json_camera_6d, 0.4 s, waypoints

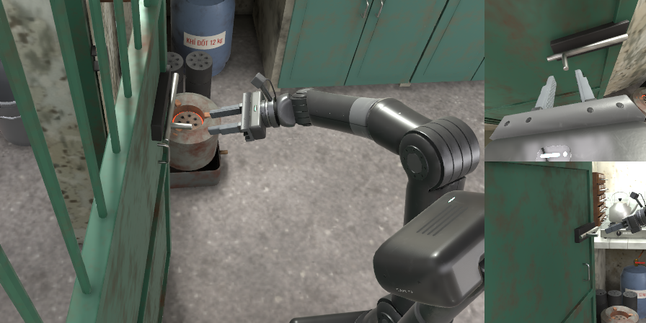R -65 -93 1351, -96 13 26, 5 -81 58, 40. Camera 2128, 9 -58 -81
{"arm": {"position": [-0.065, -0.093, 1.351], "rotation": [-0.290, -0.570, -0.769, 0.048, -0.811, 0.584], "gripper": 0.040}}

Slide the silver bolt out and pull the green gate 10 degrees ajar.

{"arm": {"position": [-0.041, -0.096, 1.344], "rotation": [-0.291, -0.570, -0.769, 0.045, -0.810, 0.584], "gripper": 0.040}}
